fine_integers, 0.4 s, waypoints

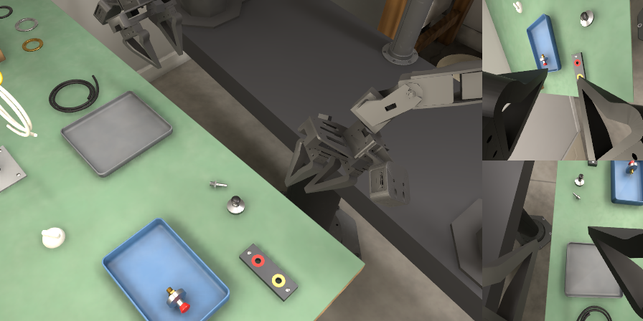R 342 -178 185, -4 60 -80, 91 36 22, 66. L 342 203 190, 56 -23 -80, -70 38 -60, 40. Camera 626 416 706, -37 -47 -80, -79 61 1
34217,-17803,18511,-14246,-22614,-7118,6600,34189,20314,19033,-13825,22753,-7188,4000

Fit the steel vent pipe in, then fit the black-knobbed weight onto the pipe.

34213,-17797,18511,-14247,-22608,-7119,6600,34511,15928,16298,-7800,23511,-6299,3099
